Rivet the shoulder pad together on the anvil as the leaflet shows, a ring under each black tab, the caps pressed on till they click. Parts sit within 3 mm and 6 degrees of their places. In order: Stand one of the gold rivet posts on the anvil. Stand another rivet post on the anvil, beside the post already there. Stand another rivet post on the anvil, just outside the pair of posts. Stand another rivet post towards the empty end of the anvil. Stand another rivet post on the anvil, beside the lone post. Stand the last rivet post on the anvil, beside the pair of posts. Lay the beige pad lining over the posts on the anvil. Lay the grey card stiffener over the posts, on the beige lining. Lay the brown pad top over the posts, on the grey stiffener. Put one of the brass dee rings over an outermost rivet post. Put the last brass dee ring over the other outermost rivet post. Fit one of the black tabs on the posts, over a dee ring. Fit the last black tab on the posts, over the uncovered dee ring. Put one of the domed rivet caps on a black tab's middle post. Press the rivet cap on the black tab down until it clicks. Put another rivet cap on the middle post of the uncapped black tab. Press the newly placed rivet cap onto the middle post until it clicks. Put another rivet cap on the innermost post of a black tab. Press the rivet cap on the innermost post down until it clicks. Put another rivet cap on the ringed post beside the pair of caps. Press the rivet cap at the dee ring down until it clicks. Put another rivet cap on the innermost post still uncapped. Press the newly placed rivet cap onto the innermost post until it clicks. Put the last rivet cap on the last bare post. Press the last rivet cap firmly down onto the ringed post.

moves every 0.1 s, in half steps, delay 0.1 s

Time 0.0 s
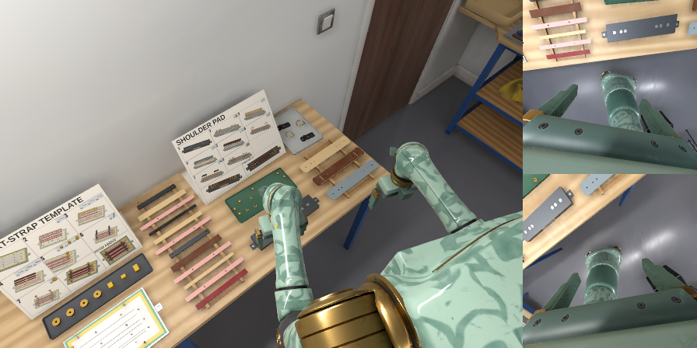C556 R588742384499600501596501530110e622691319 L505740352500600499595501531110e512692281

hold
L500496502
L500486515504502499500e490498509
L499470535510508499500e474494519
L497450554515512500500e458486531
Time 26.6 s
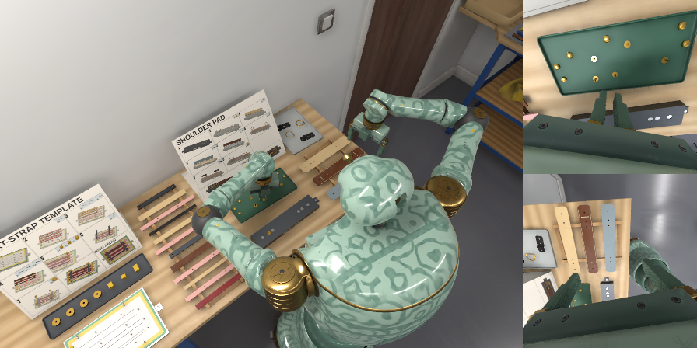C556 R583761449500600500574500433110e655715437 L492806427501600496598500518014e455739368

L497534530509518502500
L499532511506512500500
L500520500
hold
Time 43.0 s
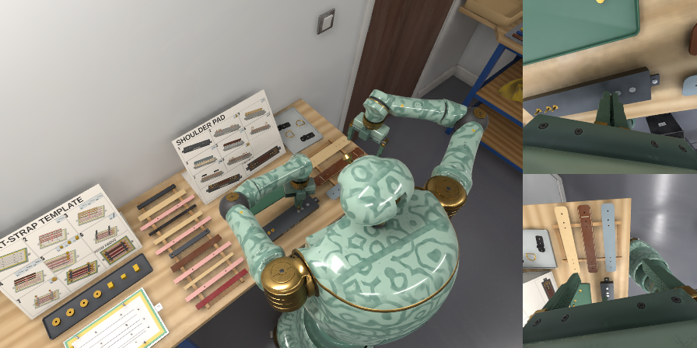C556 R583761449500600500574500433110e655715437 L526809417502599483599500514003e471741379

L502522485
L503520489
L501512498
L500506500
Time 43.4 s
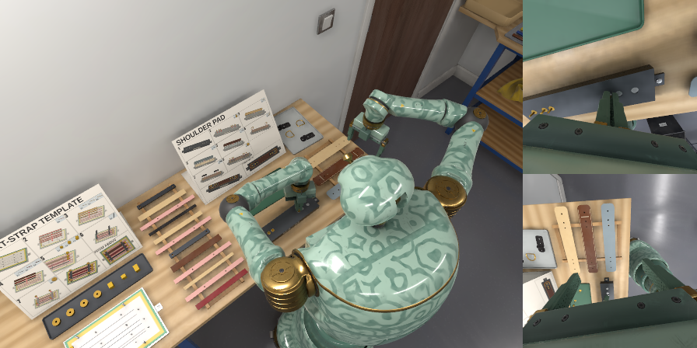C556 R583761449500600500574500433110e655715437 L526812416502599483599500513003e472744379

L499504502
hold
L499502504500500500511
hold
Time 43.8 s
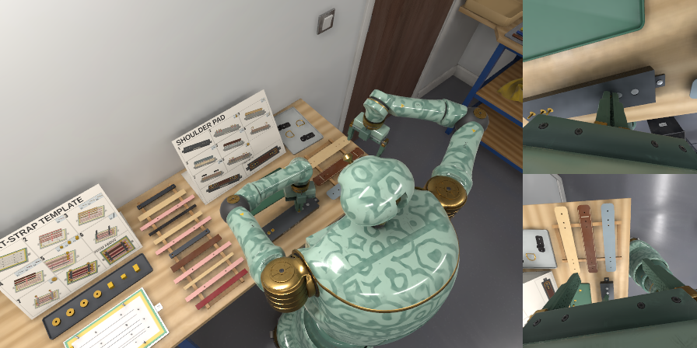C556 R583761449500600500574500433110e655715437 L526813416503598483599500514003e472744379

hold
hold
hold
hold
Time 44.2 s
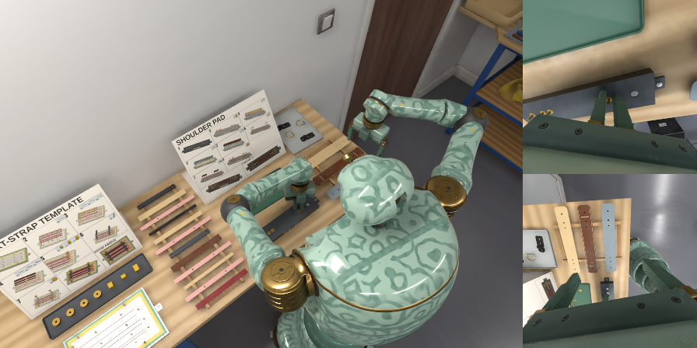C556 R583761449500600500574500433110e655715437 L526813417503598483599500514014e472744379

hold
L500488500
L500474500
L498464500e493484504
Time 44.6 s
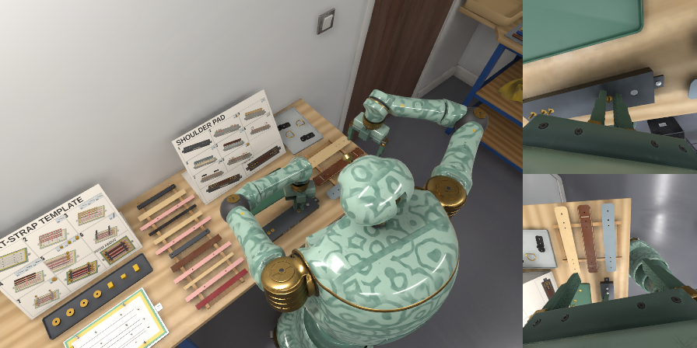C556 R583761449500600500574500433110e655715437 L526811417503598483599500513014e472742379

L493462506500502502500e492484502
L474468521502506501500e490484501
L452476539506512500500
L433486554508516500500
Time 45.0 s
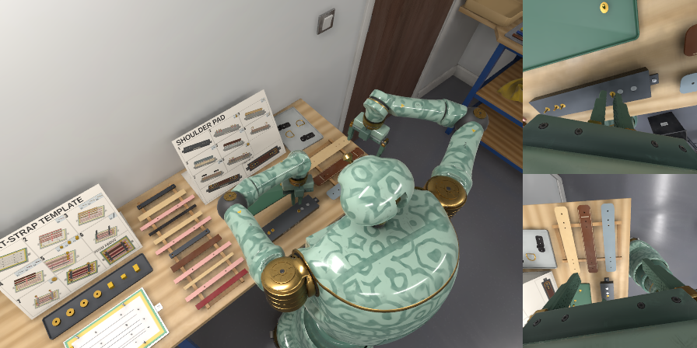C556 R583761449500600500574500433110e655715437 L522804420501599484599500510014e470740379

L422496565510518499500
L417500571513520501500
L417502571513520501500
L422504567510518499500
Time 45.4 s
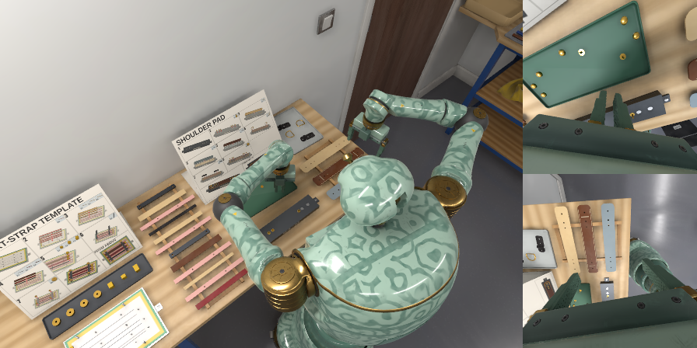C556 R583761449500600500574500433110e655715437 L506804433500600492600500497014e467739378

L430508559510516499500
L446520547511516501500
L463532532508512500500
L482536517506508500500
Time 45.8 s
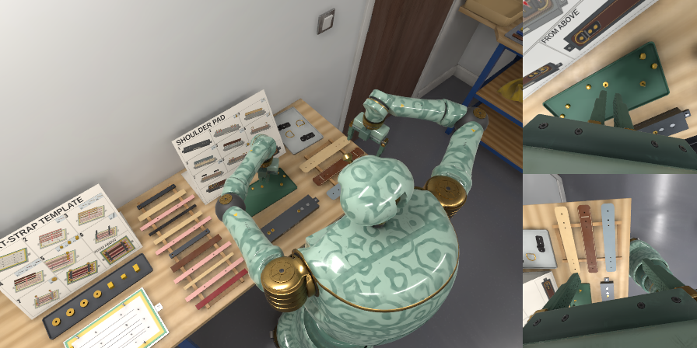C556 R583761449500600500574500433110e655715437 L491808445500600498599500484014e470742378

L496530507506504500500
L500518500
hold
hold
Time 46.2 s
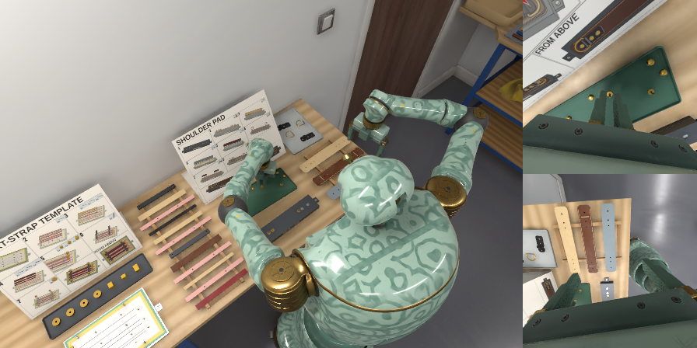C556 R583761449500600500574500433110e655715437 L490812446500600500598500482014e470744378

L502500500500502500500
hold
L502500500500500500500
hold
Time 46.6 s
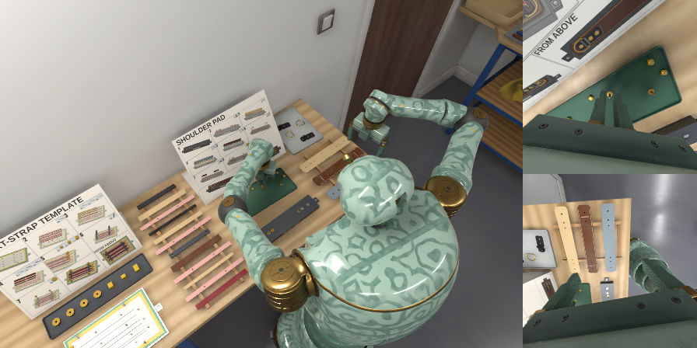C556 R583761449500600500574500433110e655715437 L491812446500600500598500481014e470744378

L501512498
L503522497
L503520497
L500510500
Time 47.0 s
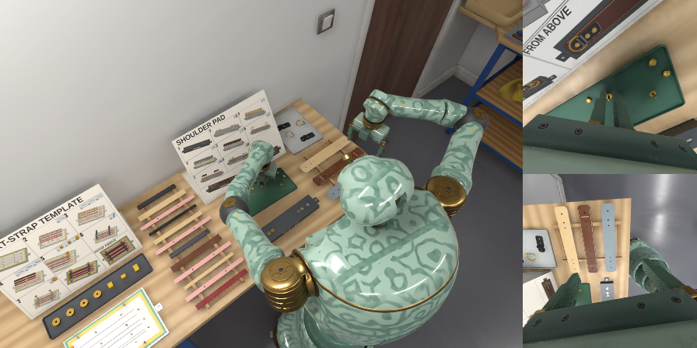C556 R583761449500600500574500433110e655715437 L491815446500600500598500482014e471745378

L500504500
hold
hold
L500498500500500500486
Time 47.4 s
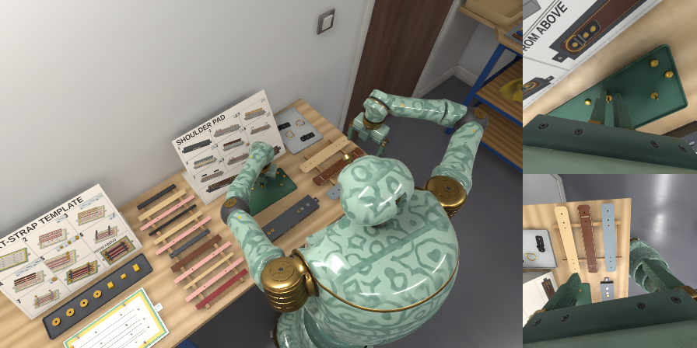C556 R583761449500600500574500433110e655715437 L491816446500600500598500482014e472746378

hold
hold
hold
hold
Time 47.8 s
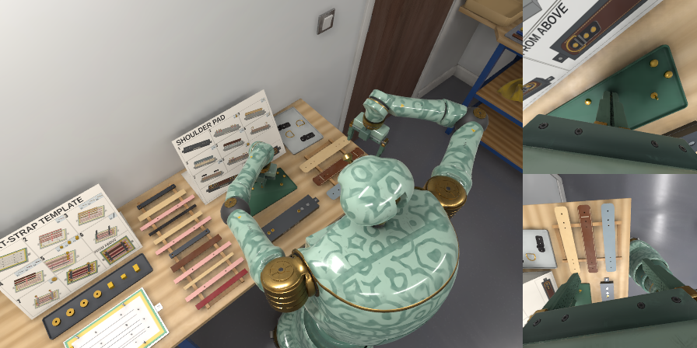C556 R583761449500600500574500433110e655715437 L491816446500600500598500482002e472746378

hold
L500490498
L500478498
L500468498
L503460497498498500500
L517452487496498501500
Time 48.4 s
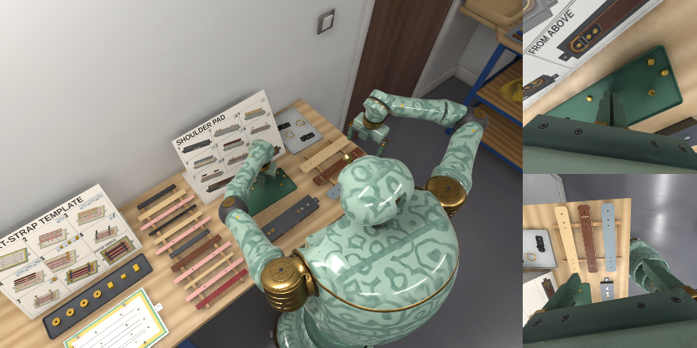C556 R583761449500600500574500433110e655715437 L491812446500600500598500482002e470744378

L537448474494498501500
L563462455490498501500
L584478442488496501500
L597492434488496501500
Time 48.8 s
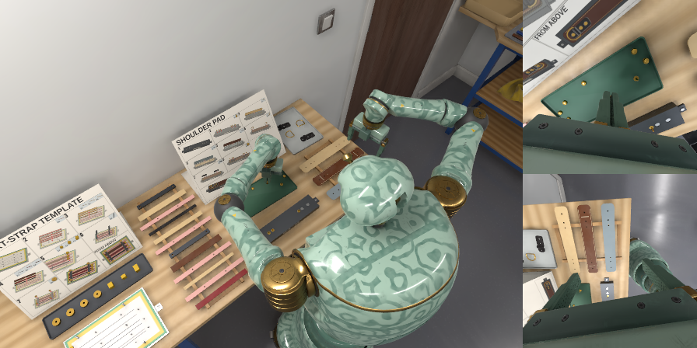C556 R583761449500600500574500433110e655715437 L499803441499600497599500483002e468740378

L598498432488496501500
L593502435488498501500
L585506444488498501500
L571514453490498501500
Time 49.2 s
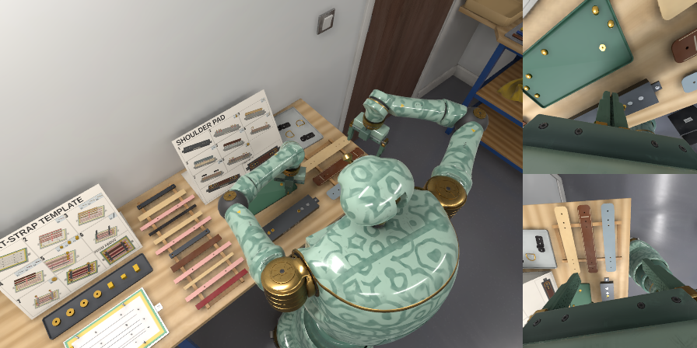C556 R583761449500600500574500433110e655715437 L519802428498599489599500486002e471739380

L553524464492498500500
L530530478
L510530491498498500500
L501518498
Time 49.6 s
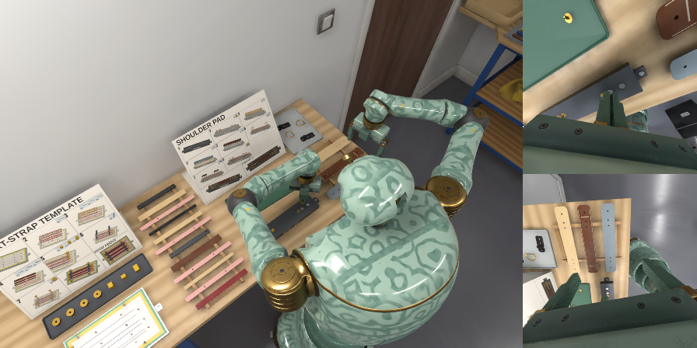C556 R583761449500600500574500433110e655715437 L530807420498599483599500487002e478743382

L500506500
hold
hold
L500510492
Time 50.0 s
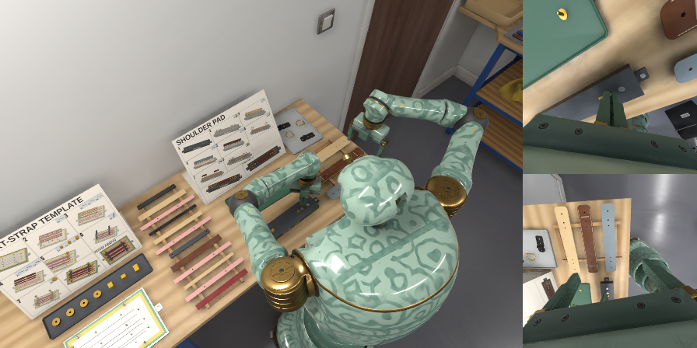C556 R583761449500600500574500433110e655715437 L530809420498599483599500488002e478743382

L499520488
L499520490
L499510496
L498506500
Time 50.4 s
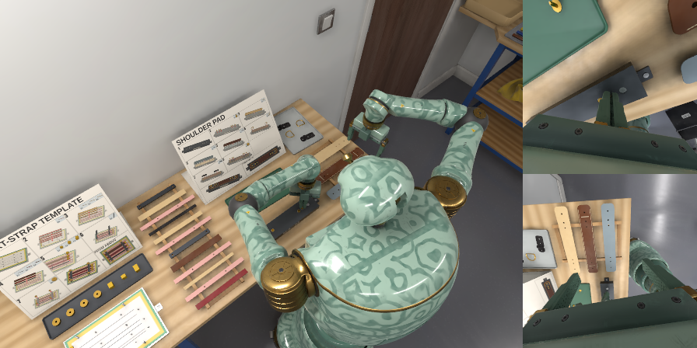C556 R583761449500600500574500433110e655715437 L530813418498599483599500488002e478745381

L499504502
L501502504
L501502506500500500512
hold
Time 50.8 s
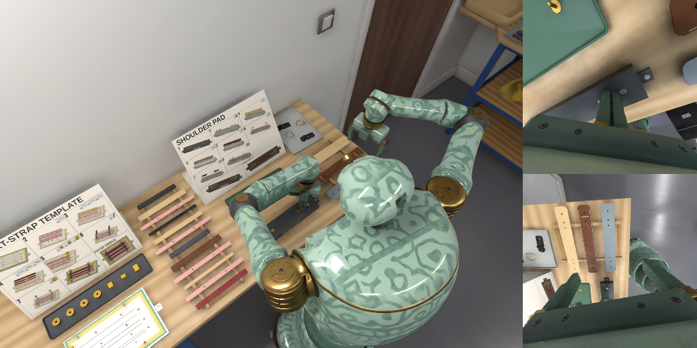C556 R583761449500600500574500433110e655715437 L530813419498598482599500488002e478746381

hold
hold
hold
hold
L500486498
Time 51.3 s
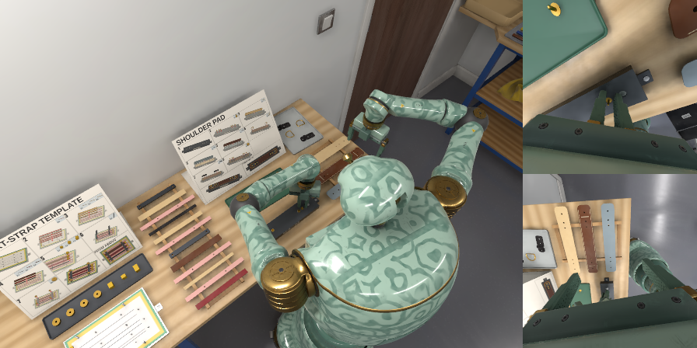C556 R583761449500600500574500433110e655715437 L530813420498598483599500488014e479746381

L500474498
L499464502
L496462507
L482468527504502499500
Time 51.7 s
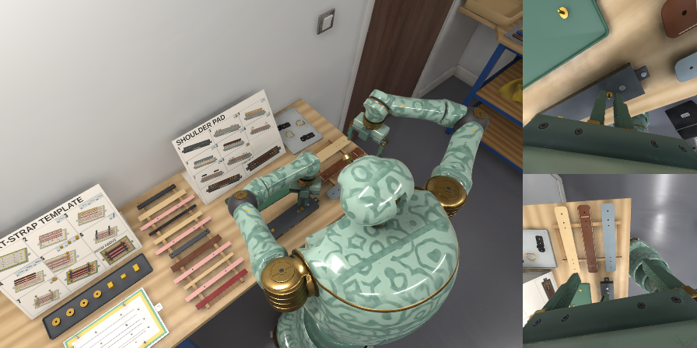C556 R583761449500600500574500433110e655715437 L530808420498599483599500488014e478743382

L466476552508504498500
L452486572512504497500
L445494584514504499500
L445502584514506499500
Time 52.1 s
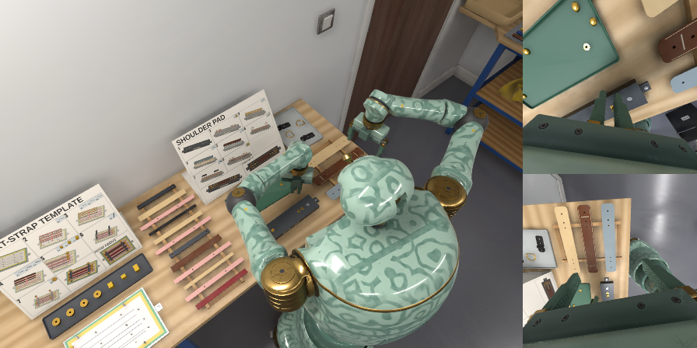C556 R583761449500600500574500433110e655715437 L520803434499600490599500485014e477740383

L449510577512506499500
L461522559512504499500
L473534542512502499500
L487536522508502500500
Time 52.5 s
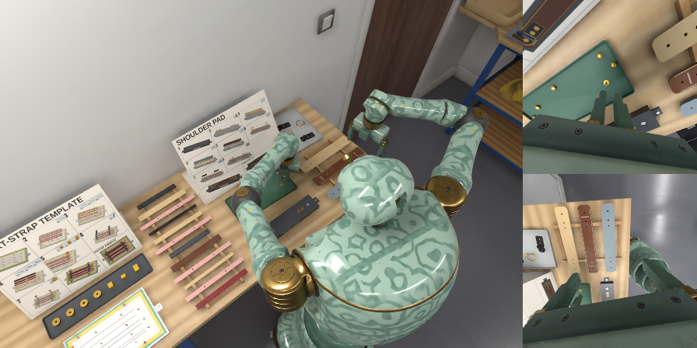C556 R583761449500600500574500433110e655715437 L512807446500600497598500482014e480741384

L498532507506502499500
L502518501
L500506500
hold
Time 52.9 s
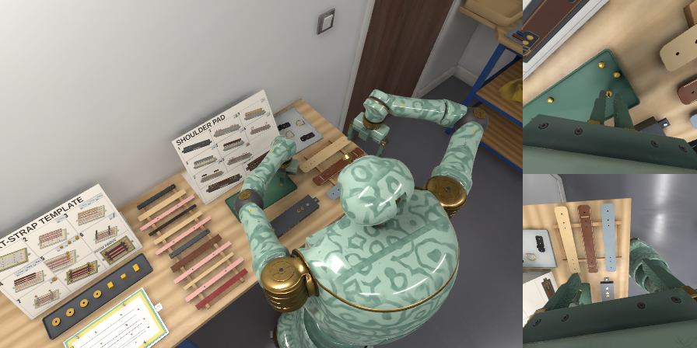C556 R583761449500600500574500433110e655715437 L511812448501600500598499481014e482744383

hold
L500512500
L500522498500500502500
L500520498
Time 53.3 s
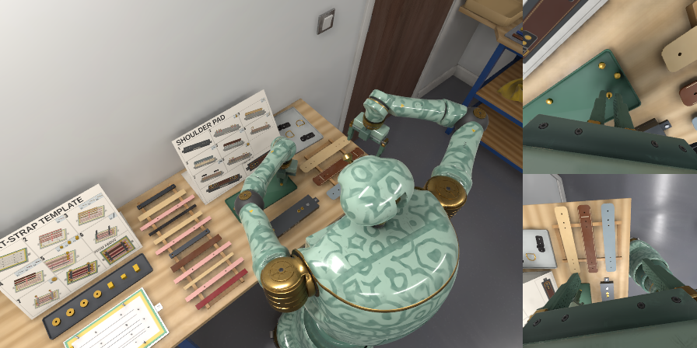C556 R583761449500600500574500433110e655715437 L511815448500600500598500481014e483745383

L500510500
hold
hold
L500500500500500500486
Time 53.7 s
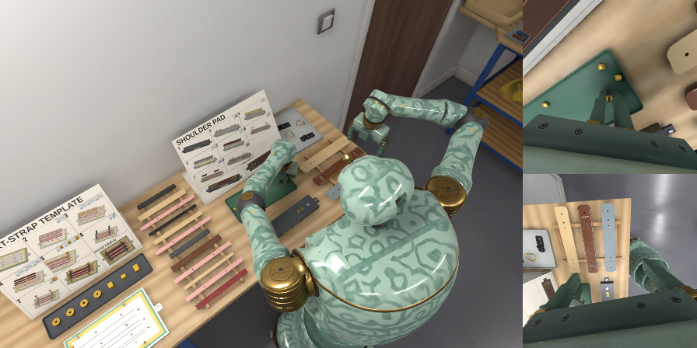C556 R583761449500600500574500433110e655715437 L511816448500600500598500481014e484746383

hold
hold
hold
hold
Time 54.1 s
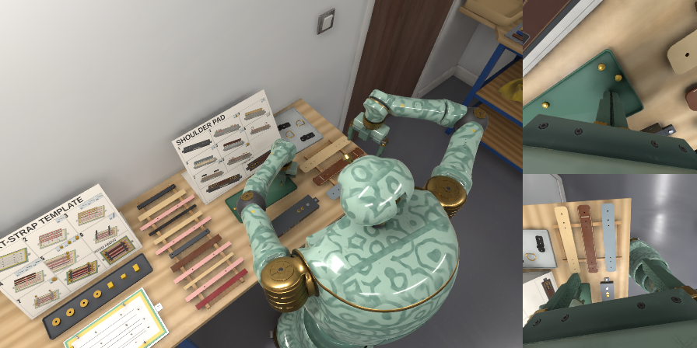C556 R583761449500600500574500433110e655715437 L511817448500600500598500481002e484746383

hold
L500488498
L500478498
L500466498
L503460495498498499500
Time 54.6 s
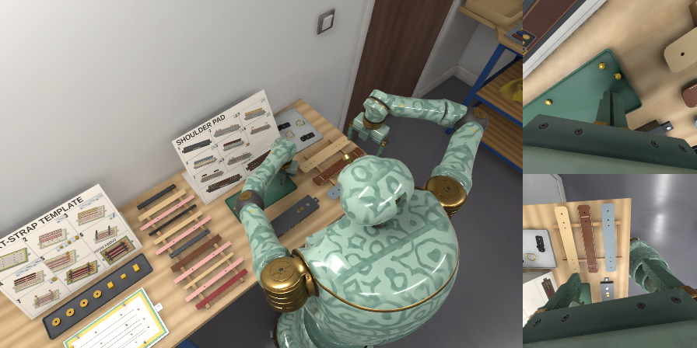C556 R583761449500600500574500433110e655715437 L511814448500600500598500481002e483745383

L515452484494490500500
L531448467492484502500
L554460445488480503500
L571478429486476501500
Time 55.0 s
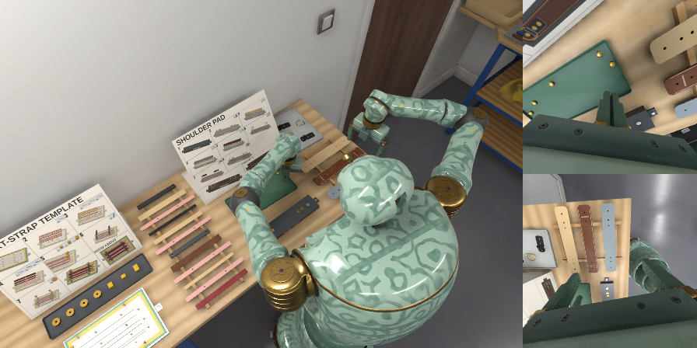C556 R583761449500600500574500433110e655715437 L516803444499600497599500489002e480741383

L576494425485476500500
L571504429485478500500
L560516442487480499500
L545526456489484499500
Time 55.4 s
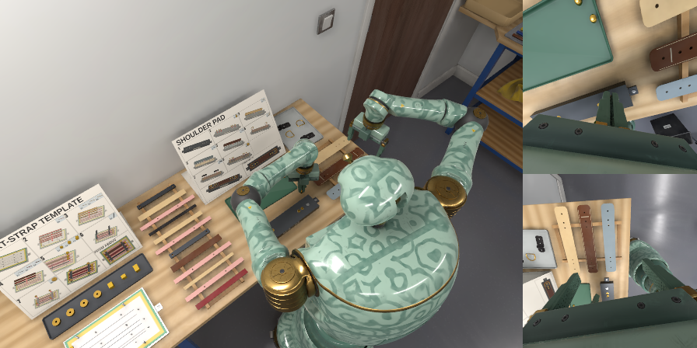C556 R583761449500600500574500433110e655715437 L531803429500599487600500506002e480740384

L527532475493488498500
L510532489496492499500
L501518498
hold
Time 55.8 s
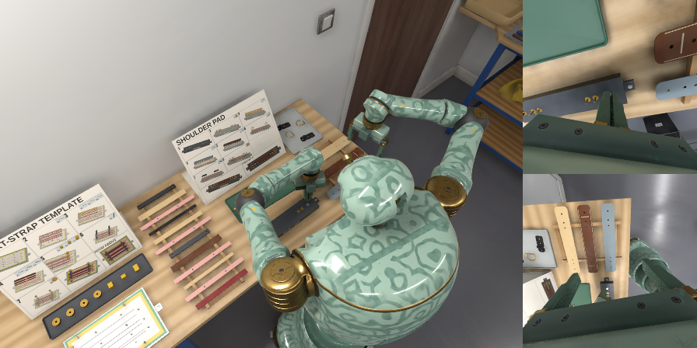C556 R583761449500600500574500433110e655715437 L535809425502598483599500514002e483744384

hold
L500500498
hold
L501506496
L501516489
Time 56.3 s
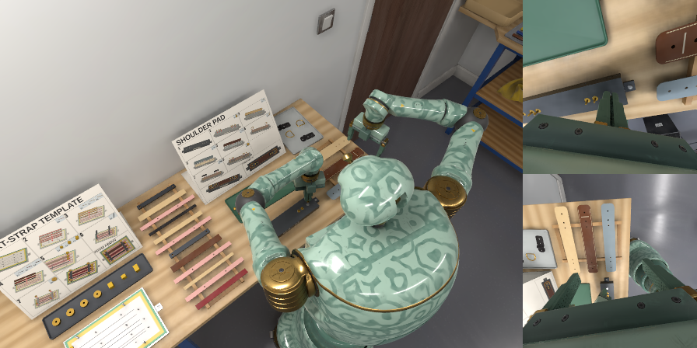C556 R583761449500600500574500433110e655715437 L535809424502598483599500514002e483744384

L501518487
L500512492
L500508498
L499504502
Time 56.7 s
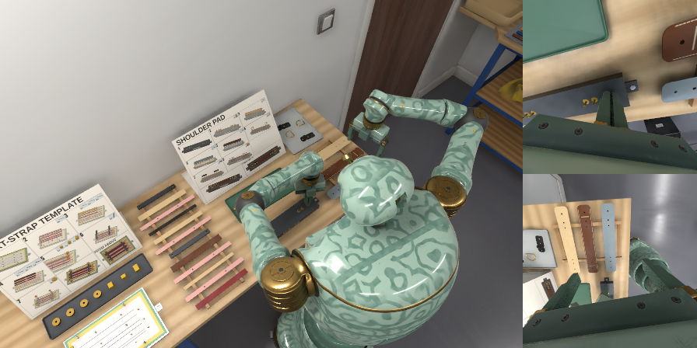C556 R583761449500600500574500433110e655715437 L536813423502598483599500514002e483746383

L501502504
L501502504
L499502504500500500512
hold
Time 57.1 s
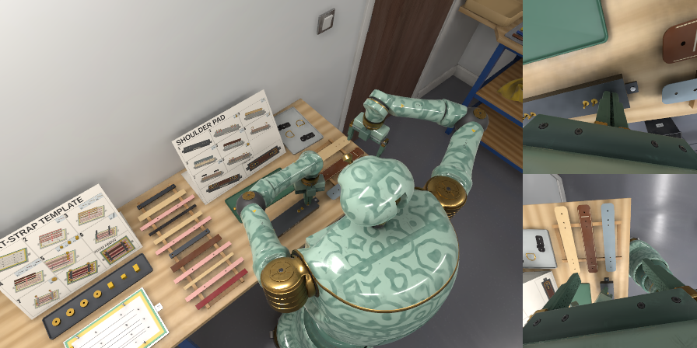C556 R583761449500600500574500433110e655715437 L536813423502598482599500513002e484746383

L499502504502500500500
hold
hold
hold
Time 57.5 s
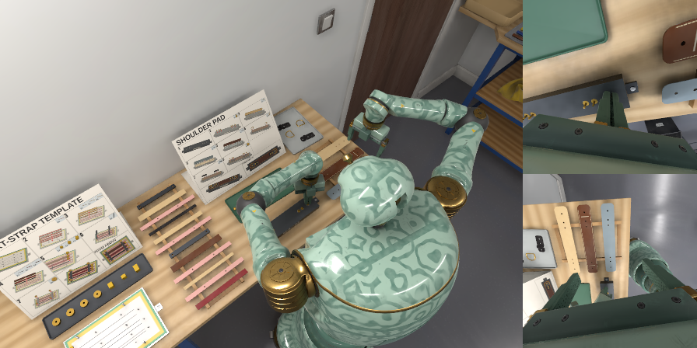C556 R583761449500600500574500433110e655715437 L535813423503598482599500513003e484746383

hold
hold
hold
hold
R492514510500502500460 L500486500
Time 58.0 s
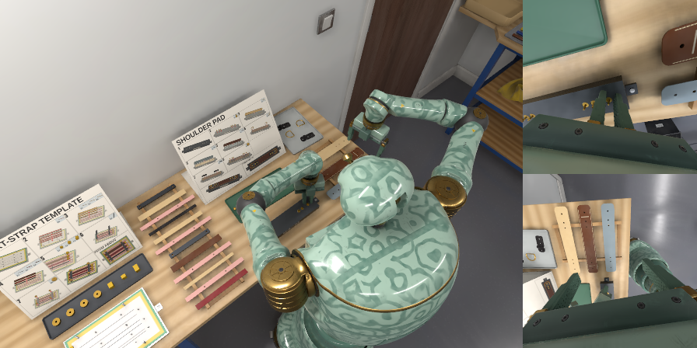C556 R583761449500600500574500433110e655715437 L535813424503598483599500513014e484746383

R481530521500504500460 L500474500
R470548535500506500460 L498466499
R462560545500508500485 L493464496
R454574553500510500500 L473464484
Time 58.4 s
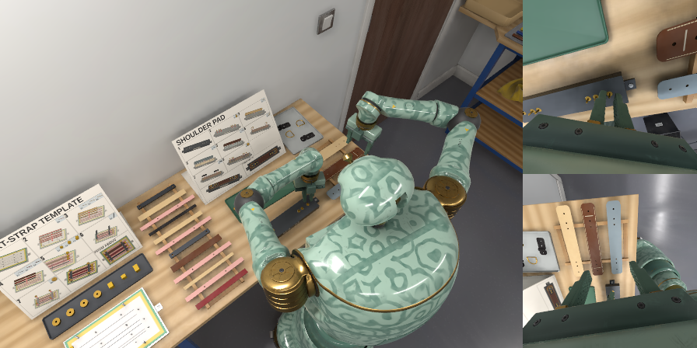C556 R577771456500600499571499430062e648719441 L535807423503599483599500513014e481742384

R447584561502510500500 L449468472
R444590564502510501500 L426474461
R446590563502510501500 L412480454
R449586560502510501500 L407486449
